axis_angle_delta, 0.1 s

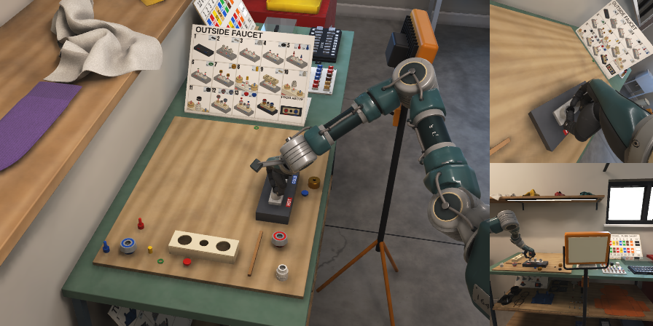R 213 -644 79, -1 -1 -100, -18 -98 1, 3, tips 17 33 107, 18 58 108, 7 45 63, -10 42 56, -22 41 51. Base. Camera 895 458 1152, -37 -70 -60, -88 47 0

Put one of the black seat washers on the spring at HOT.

position: -0.1 0.1 -0.2; gripper: 0.0; thumb: 0.0 0.5 -0.3; index: 0.1 -0.6 -0.3; middle: 0.0 0.0 0.0; ring: 0.0 0.0 0.0; little: 0.1 0.0 0.0
base: 0.0 0.0 0.0
